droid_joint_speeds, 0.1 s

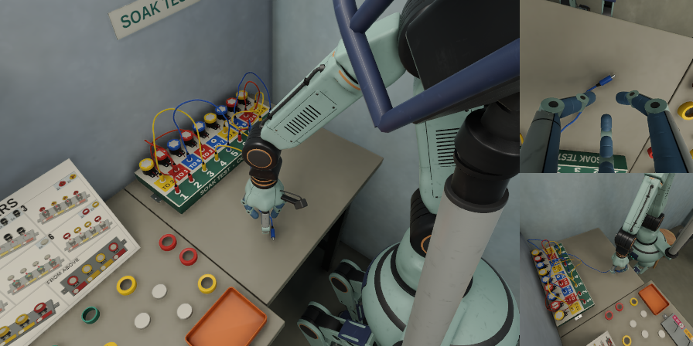R joints -22 4 130 -4 36 -46, 299 133 61, -1 2 -100, 32 95 2, 36, tips 0 -26 146, 21 12 146, -23 13 146. Torso joints 169. Base. Camera -3 489 781, 43 -49 -76, -77 -64 -3

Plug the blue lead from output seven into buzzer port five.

[-0.01, -0.01, 0.11, -0.01, -0.10, 0.03, 0.75, 0.000, 0.000, 0.000, 0.000, 0.000, 0.000, 0.000, 0.000, 0.000, 0.000, 0.000, 0.000, 0.00]
